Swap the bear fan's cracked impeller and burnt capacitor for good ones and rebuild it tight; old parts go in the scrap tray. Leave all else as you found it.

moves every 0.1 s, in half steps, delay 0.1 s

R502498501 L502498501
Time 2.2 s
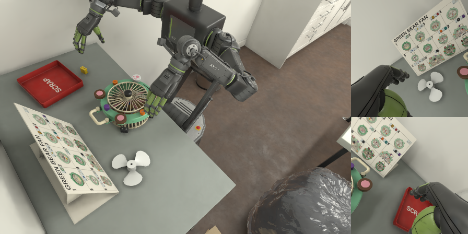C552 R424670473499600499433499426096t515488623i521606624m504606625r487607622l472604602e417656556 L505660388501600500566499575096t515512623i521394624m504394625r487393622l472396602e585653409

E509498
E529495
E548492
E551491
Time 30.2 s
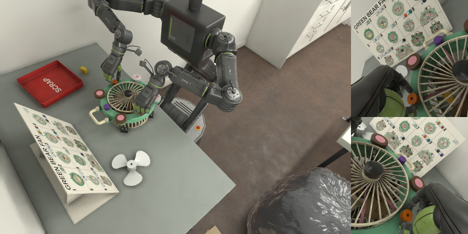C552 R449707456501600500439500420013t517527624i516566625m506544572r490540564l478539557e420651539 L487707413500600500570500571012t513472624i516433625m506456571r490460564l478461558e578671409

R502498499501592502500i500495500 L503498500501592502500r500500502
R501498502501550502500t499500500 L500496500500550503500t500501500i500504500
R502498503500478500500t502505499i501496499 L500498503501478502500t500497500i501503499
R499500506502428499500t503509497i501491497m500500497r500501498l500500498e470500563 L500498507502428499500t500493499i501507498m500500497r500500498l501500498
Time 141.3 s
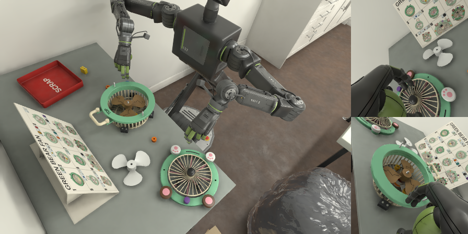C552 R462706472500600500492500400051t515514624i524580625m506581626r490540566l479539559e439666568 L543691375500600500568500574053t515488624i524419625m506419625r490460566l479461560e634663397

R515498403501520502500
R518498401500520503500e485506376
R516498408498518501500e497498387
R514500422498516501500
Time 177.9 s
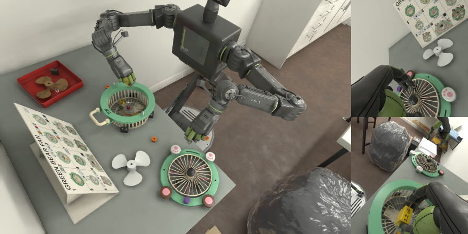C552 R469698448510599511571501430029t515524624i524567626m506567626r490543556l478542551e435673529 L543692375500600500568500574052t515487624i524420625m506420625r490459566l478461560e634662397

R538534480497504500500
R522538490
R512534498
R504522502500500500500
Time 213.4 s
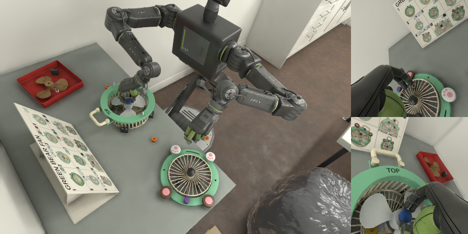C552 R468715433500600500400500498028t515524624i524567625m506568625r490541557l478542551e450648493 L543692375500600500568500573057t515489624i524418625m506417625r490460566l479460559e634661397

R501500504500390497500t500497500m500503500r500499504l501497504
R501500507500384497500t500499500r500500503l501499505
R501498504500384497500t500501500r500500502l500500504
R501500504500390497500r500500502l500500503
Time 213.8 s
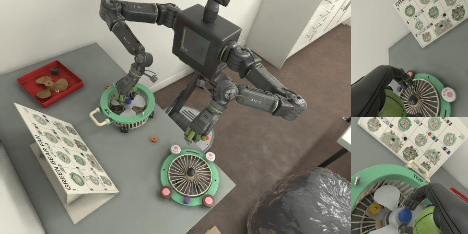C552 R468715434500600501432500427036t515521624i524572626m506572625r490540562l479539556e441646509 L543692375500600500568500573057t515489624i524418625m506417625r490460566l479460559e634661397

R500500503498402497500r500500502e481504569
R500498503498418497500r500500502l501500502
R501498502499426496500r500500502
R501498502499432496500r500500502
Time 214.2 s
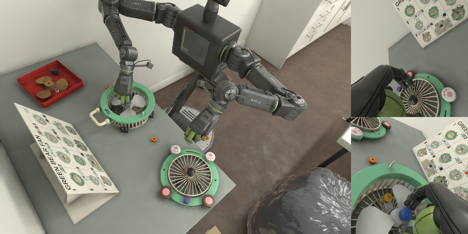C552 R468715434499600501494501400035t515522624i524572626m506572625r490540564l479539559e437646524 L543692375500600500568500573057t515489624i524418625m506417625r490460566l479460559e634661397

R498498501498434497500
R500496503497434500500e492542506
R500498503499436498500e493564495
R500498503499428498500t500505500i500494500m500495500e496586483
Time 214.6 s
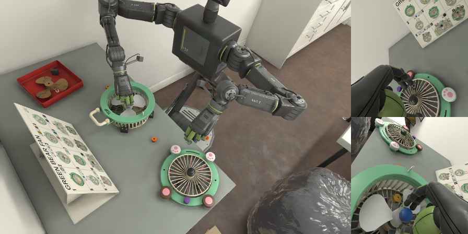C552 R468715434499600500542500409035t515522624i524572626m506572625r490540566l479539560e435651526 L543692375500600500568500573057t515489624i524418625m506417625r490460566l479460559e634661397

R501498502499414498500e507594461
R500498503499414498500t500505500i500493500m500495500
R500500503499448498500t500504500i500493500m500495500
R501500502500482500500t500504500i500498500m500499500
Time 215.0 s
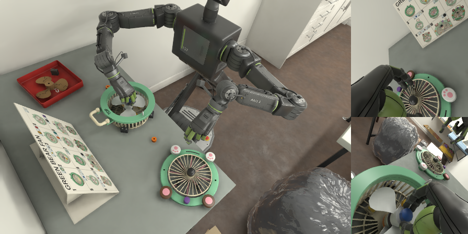C552 R467715434500600500584500446024t515527624i524566626m506567626r490540566l479539560e436668520 L543692375500600500568500573057t515489624i524418625m506417625r490460566l479460559e634660397

Rt500501500i499497499m500499500
Rt501510497i498493497m500495498r500500499l500500499 L499496506500500500500
Rt502520493i498488496m500490496r500500497l500500497
R500498503500510500500t502525491i498485495m500488495
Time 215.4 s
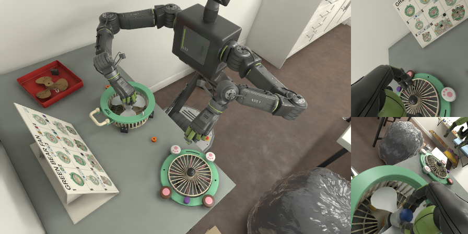C552 R468715434500600500586500449021t515529624i524564626m506565625r490540565l479539559e437668518 L543692375500600500568500573057t515489624i524418625m506417625r490460566l479460559e634660397

R500498503500544503500r500500497l501500497e491486530
R500498503500580503500t502519493i498487496m499491496r500500497l501501497e485442548
R498498504498586501500t503517495i498489497m499492497e491416540
R498498504498574501500t504520494i498488497m499491497r500500497l500500498 L501498502
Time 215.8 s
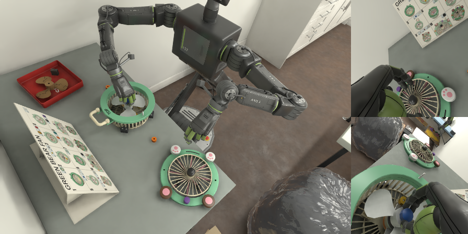C552 R468715434500600500560501420019t514530624i524564625m506564625r490540561l479540555e435663524 L543692375500600500568500573057t515489624i524418625m506417625r490460566l479460559e634660397

R497498502500568500500t504522493i498486496m500489496l500500498
R497498502501566502500t504524492r500501497l500500498e506452501
R498500504501568502500t503520493i498487496m500491496l500501498
R500500503500570503500t503517495i497489497m499492497r500501498
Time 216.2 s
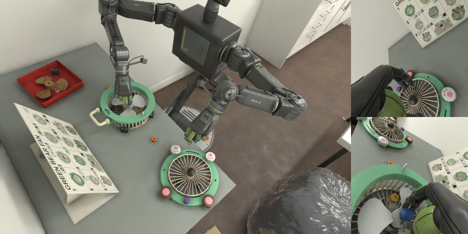C552 R468715434500600500514500401019t515530624i525563626m507564625r490541558l479540553e435650527 L543692375500600500568500573057t515489624i524418625m506417625r490460566l479460559e634661397

R500498503500570503500t504521493i497487496m499490496r500501499l500501499
R498498504501580502500t504523491i497486495m499489495l500501499e512492454
R498498501501596502500t504524491r499501499
R498498501500608503500t503521493m499490496r499501499e530492412
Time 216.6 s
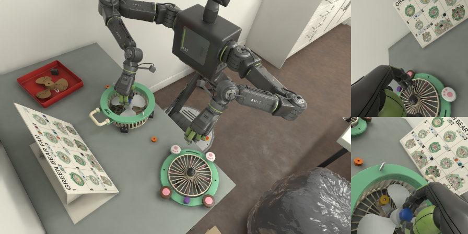C552 R468715434500600501457501410019t516530624i525564626m506563625r490542557l478541551e437648521 L543692375500600500568500573057t515489624i524418625m506417625r490460566l479460559e634661397

R498496501500612503500t503524491r499501499
R498496501500616503500e548502400
R498496501500618503500t503525491
R498494501502592503500r500501500e545498431
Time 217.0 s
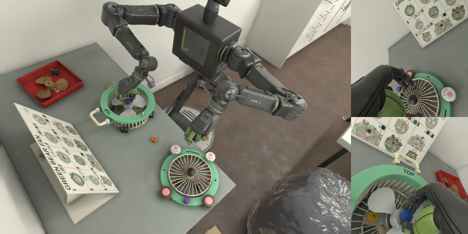C552 R468715434500600499404500472019t515529624i524563625m505562625r489542556l478542551e444647502 L543692375500600500568500573057t515489624i524418625m506417625r490460566l479460559e634661397

R500494503501546502500
R498494504
hold
Rt505523492i498488496m500492496
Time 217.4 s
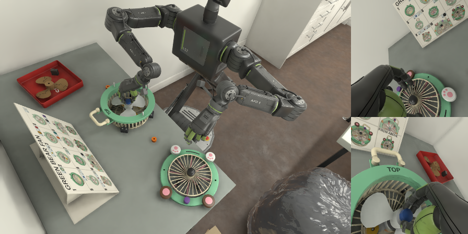C552 R468715434500600500400500502019t514529624i524563625m505563625r490543556l478542551e450648493 L543692375500600500568500573057t515489624i524418625m506417625r490460566l479460559e634661397

Rt502512497i499494498m500496498
R498494501t499500500i499500500m500499500
Rt499498500i500502500m500502500
R501496502t500497500i500504500m500504500
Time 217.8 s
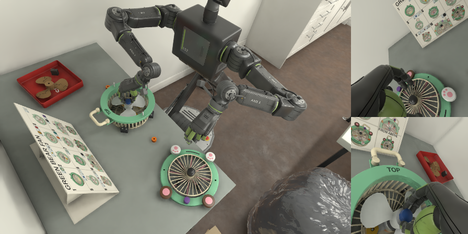C552 R468715433500600500400500503022t514527624i524564626m505564626r490543556l478542551e450647493 L543692375500600500568500573057t515489624i524418625m506417625r490460566l479460559e634661397

R501498502500474500500t500494500i500509500m500508500r500499502l500499501
R500500503500428497500t501494500m500507500r500500504l501497503
R499500506500396497500t501497500i499504500m501504500r500499504l501498505e456486576
R499500506500384497500r500497504l500499503
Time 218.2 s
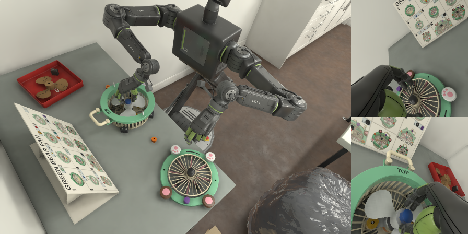C552 R468715433500600500405500468036t515521624i524572626m505571625r490543559l478539553e447647498 L543692375500600500568500573057t515489624i524418625m506417625r490460566l479460559e634661397

R499500506500384497500r500498504l500500502e458498598
R501500504500388497500r500499505l500501503
R502498503498398497500r500501503e477496577
R500498503498416497500r500500502l501500502
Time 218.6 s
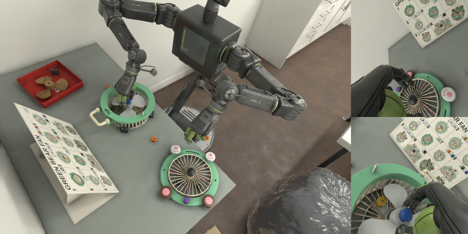C552 R468715434499600501461501408036t515521624i523572626m506572625r490540564l478540557e438646517 L543692375500600500568500573057t515489624i524418625m506417625r490460566l479460559e634661397

R500498503499430498500r500500501e493492533
R500500503500434497500l500500501
R498496501498436497500l500500501
R500498503498438497500e490538510
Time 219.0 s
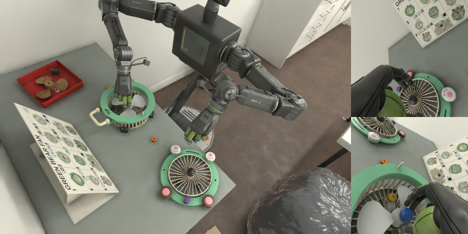C552 R468715434499600501513501401036t515521624i523572626m506572625r490540566l478539559e437644525 L543692375500600500568500573057t515489624i524418625m506417625r490460566l479460559e634661397

R500498503499438498500e488568504
R501498502499436498500t500505500i500495500m500495500e493582491
R500498503500422500500i500494500e500594474 Le500502497
R500498503500408500500t500505500i500494500m500495500e510580451
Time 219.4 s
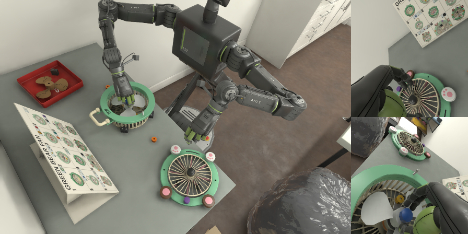C552 R468715434500600500557500418031t515524624i524569626m506569625r490540566l478539559e435656526 L543692375500600500568500573057t515489624i524418625m506417625r490460566l479460559e634661397

R501500502499424498500t500504500i500494500m500495500 Le498496501
R501498502499462498500t500504500i500499500m500495500e509518473
Rt500501500m500500499
Rt500509497i499494498m500496498r500500499
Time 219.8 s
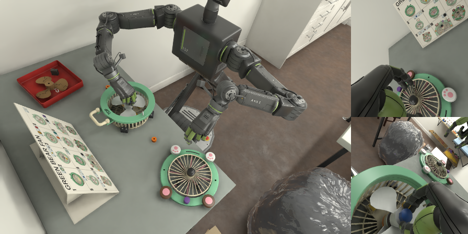C552 R468715434500600500586500449023t515527625i524566626m506565626r490540566l478539559e437667518 L543692374500600500568500573057t515489624i524418625m506417625r490460566l479460559e634661397

Rt501518495i499489497m500492497r500500497l501500497
Rt501517495i499489497m499491497
R500498503500522500500m499490496r500500497
R500498503501560502500t501517495i498490497r500500497l501501498e489466537
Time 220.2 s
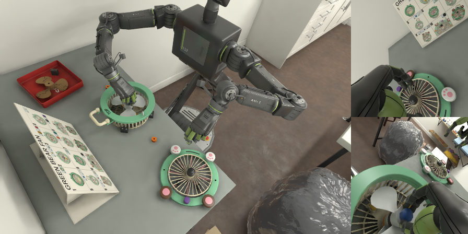C552 R468715434500600500585500447020t516529624i524564625m506564625r490540563l479539557e437668518 L543692375500600500568500573057t515489624i524418625m506417625r490460566l479460559e634661397

R500498503500586503500m500492497l501501498e489424547 Le498494501
R500498503498582501500t502519494i498490497m500491497r500500497l500500498e495416535
R498498504498572501500t502522492i498489496m500490496l500500498
R498498504500566503500t503524491i498487496m500489495r500501497l500500498
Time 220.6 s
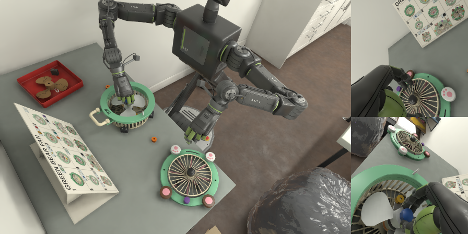C552 R468715434500600500544500410019t515529624i524563625m506564625r490540560l479540554e435656526 L543692375500600500568500573057t515489624i524418625m506417625r490460566l479460559e635660397

R498498504501564502500l500501498e507454497
R500498503501566502500r500501498l500501498
R500498503501568502500t502523492r500501498
R498496501500570500500
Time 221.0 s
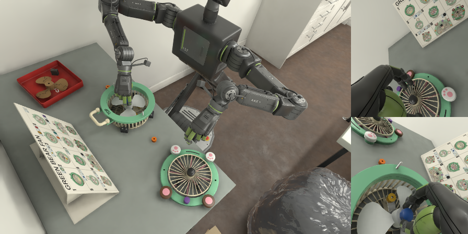C552 R468715434499600500497500400019t515530624i524563625m506564625r490541557l478541552e436647525 L543692375500600500568500573057t515489624i524418625m506417625r490460566l479460559e634660397

R498496501500582500500
R500496503500596503500t502522492i497488496m500489496r499501499l500501499e524492427
R498496501501608504500
R498496501501616502500t502523492i497487496e544496398
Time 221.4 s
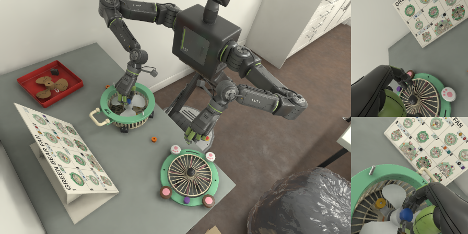C552 R468715434500600500438500422019t515530624i524563625m506564625r490542556l478542551e439646516 L543692375500600500568500573057t515489624i524418625m506417625r490460566l479460559e634660397

R498494501501618502500r500501500
R498494501501616502500t502522492i498489496m500490496e551510410
R500494503501582502500t501510497i499495498m500496498
R500494503501536502500t501500500i500501500m500501500r500499500
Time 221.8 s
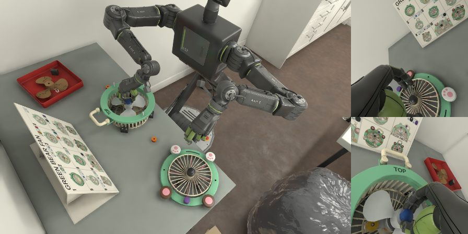C552 R468716433500600500400500495019t514529624i524562625m506563625r490543556l478542550e448647496 L543692375500600500568500573057t515489624i524418625m506417625r490460566l479460559e634660397

Rt501498500i500503500m500502500
R500494503500500500500t501496500i500505500m500504500
R500496503499464498500t501494500i500508500m500507500r500499502l500500502
R500500503500418497500r500499506l500499503
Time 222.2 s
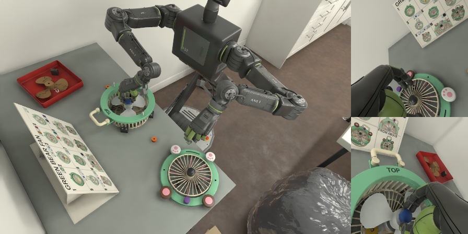C552 R468715433499600500400499499027t515525624i524567625m506567625r490542556l478542550e450648493 L543692375500600500568500573057t515489624i524418625m506417625r490460566l479460559e634660397

R499502506500392497500t500497500r500499506l501498506e456488579
R499500506500384497500i500501500r500499503l501499503
R499500506500386497500t500501500r500500502l501498504e459500597
R501500504500388497500r500500502l501498503
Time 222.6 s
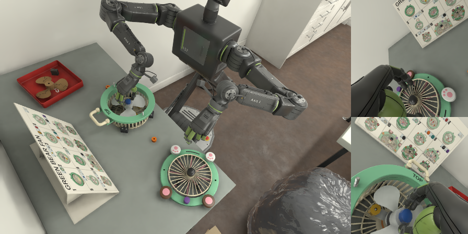C552 R468715434500600501430500429036t515521624i524572625m506572625r490541562l478540555e442646508 L543692375500600500568500573057t515489624i524418625m506417625r490460566l479460559e634660397

R502498503499400498500r500500502e479494573
R500498503498418497500r500500502l500500502
R500498503499430496500r500500502e495492529
R500500503500434497500r500500502
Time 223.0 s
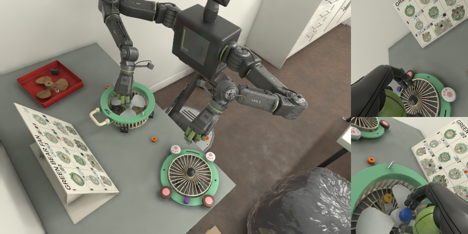C552 R468715434499600501492501400035t515522624i524572625m506572625r490540564l479539559e437645523 L543692375500600500568500573057t515489624i524418625m506417625r490460566l479460559e634660397

R498496501498436497500
R498498501498436497500e489546512
R500498503499436498500e488576502
R500500503499432498500t500505500i500495500m500495500e494588487
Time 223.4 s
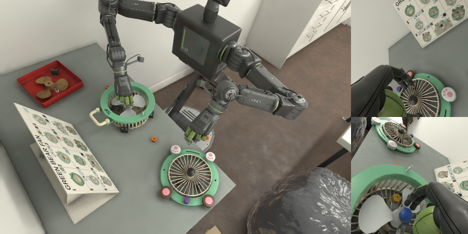C552 R468715434500600500539501408035t515522624i524572625m506572625r490540566l479539559e436649526 L543692375500600500568500573057t515489624i524418625m506417625r490460566l479460559e634660397

R500498503499420498500e503592469 Le500506497
R501498502499410498500i500495500m500495500
R501498502499436498500t500504500i500495500m500495500
R501498502500472500500t500504500i500495500m500495500
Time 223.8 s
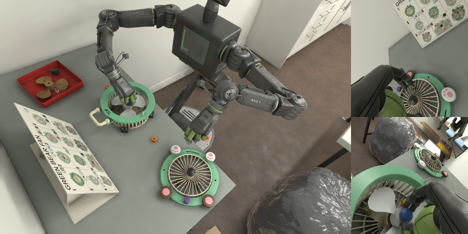C552 R468715434500600500583500444025t515527624i524567625m506567625r490540566l479539559e436666520 L543692375500600500568500573057t515489624i524418625m506417625r490460566l479460559e634661397

Rt500499500i500495500m500495500
Rt500503499i499498499m500498499
Rt501514496i499495498m500494497r500500498l500500499
R498498504500504500500t502523492i498491496m500490495r500500497l501500497
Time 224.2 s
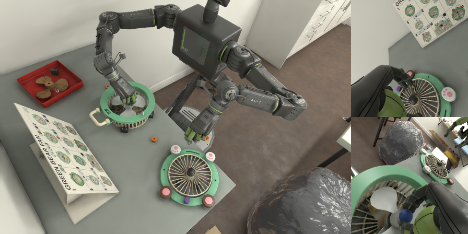C552 R468715434500600500586500449022t515527624i524564625m506565626r490540566l479539559e437667517 L543692375500600500568500573057t515489624i524418625m506417625r490460566l479460559e634661397

R500498503498534501500t502526491i498488496m500488494
R500498503500572503500t502524492m499487495r500500497l501501497e487460544
R500498503500586503500m499488495r500500497e491422543
R500498503498576501500l500500498e497424531
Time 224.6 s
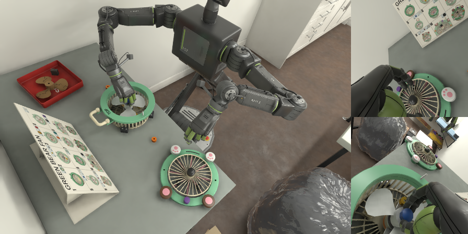C552 R468715434499600501564501423019t516530624i524563625m506564625r490540562l479540556e435664523 L543692375500600500568500573057t515489624i524418625m506417625r490460566l479460559e634661397

R498498504500568500500r500500497l500500498
R497498502500564500500e505452503
R498498504501566502500r500501497l500501498
R500498503501566502500
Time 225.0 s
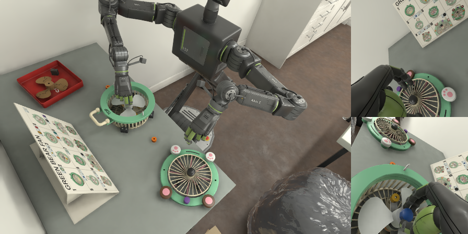C552 R468715434500600500519500402019t516530624i524563625m506564625r490540559l479540554e435650527 L543692375500600500568500573057t515489624i524418625m506417625r490460566l479460559e634661397

R500498503500568503500
R500498503500574503500t501524492r500501498l500501499
R500498503500588500500e516494443
R498496501500602500500
